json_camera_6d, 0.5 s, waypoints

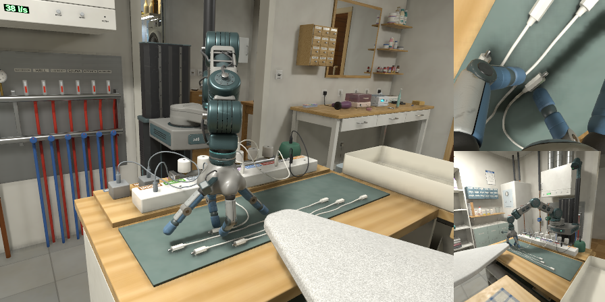R -17 177 718, -4 96 28, -44 -27 86, 20, tips 0 -19 157, 124 0 138, 0 20 157, -124 0 138. Base. Camera 1180, 4 -96 -28
{"arm": {"position": [-0.017, 0.177, 0.718], "rotation": [-0.898, 0.086, -0.432, -0.438, -0.269, 0.858], "gripper": 0.020, "thumb": [0.000, -0.019, 0.157], "index": [0.124, 0.000, 0.138], "middle": [0.000, 0.020, 0.157], "ring": [-0.124, 0.000, 0.138]}, "base": [0.000, 0.000, 0.000]}

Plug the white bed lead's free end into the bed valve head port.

{"arm": {"position": [-0.016, 0.179, 0.718], "rotation": [-0.898, 0.086, -0.432, -0.438, -0.268, 0.858], "gripper": 0.020, "thumb": [0.000, -0.019, 0.157], "index": [0.124, 0.000, 0.138], "middle": [0.000, 0.020, 0.157], "ring": [-0.124, 0.000, 0.138]}, "base": [0.000, 0.000, 0.000]}
